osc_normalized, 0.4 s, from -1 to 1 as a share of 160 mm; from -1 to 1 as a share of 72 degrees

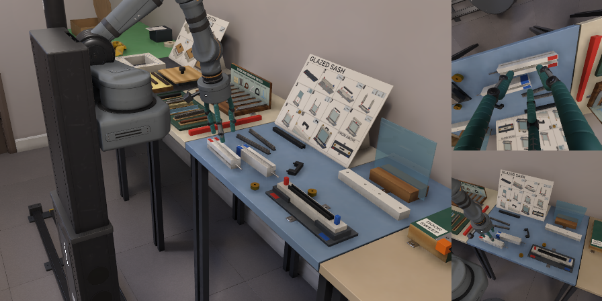R 409 103 100, 21 5 -98, -47 88 -5, 61. Base. Camera -295 -1159 769, 44 77 -45, 87 -49 1

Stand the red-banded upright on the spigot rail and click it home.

[0.001, 0.004, -0.042, -0.004, 0.023, 0.004, 0.01, 0.000, 0.000, 0.000]
